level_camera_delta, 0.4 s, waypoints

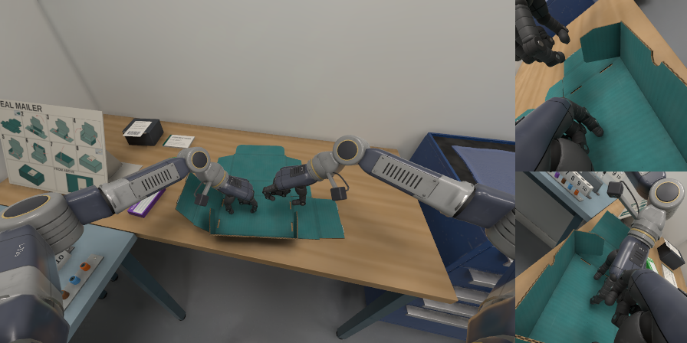R 72 492 375, -11 99 2, -98 -11 13, 30, tips 16 16 107, 16 78 108, 6 43 74, -10 40 66, -21 39 60. L -50 569 403, 0 100 0, -100 0 -4, 34, tips 16 -13 125, 15 -80 126, 6 -44 68, -10 -41 61, -22 -40 55. Base. Camera 586, 0 70 71, 100 0 0

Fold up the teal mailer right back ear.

R569523565500500498499t500500500i500499500m500500500r500499500l499500500 L497518498499501501519t500512500i500487500m500500504r500500503l501500502 B500500500
